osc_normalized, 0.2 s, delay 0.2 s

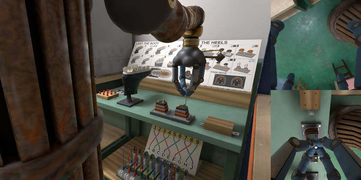R 374 -336 139, 0 -1 -100, -43 90 0, 5, tips 0 -12 178, 13 0 179, 0 13 178, -12 0 179. L 348 353 277, 0 0 -100, 0 -100 0, 195, tips 0 110 179, 110 0 179, 0 -110 179, -110 0 179. Base. Camera -295 -320 321, 92 29 -27, 30 -96 0

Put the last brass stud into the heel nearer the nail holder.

[0.000, -0.002, -0.001, 0.000, 0.000, 0.000, 1.00, 0.000, 0.000, 0.000, 0.000, 0.000, 0.000, 0.000, 0.000, 0.000, 0.000, 0.000, 0.000, -0.001, -0.003, 0.001, 0.000, 0.000, 0.000, -1.00, 0.000, 0.000, 0.000, 0.000, 0.000, 0.000, 0.000, 0.000, 0.000, 0.000, 0.000, 0.000, 0.000, 0.000, 0.000]
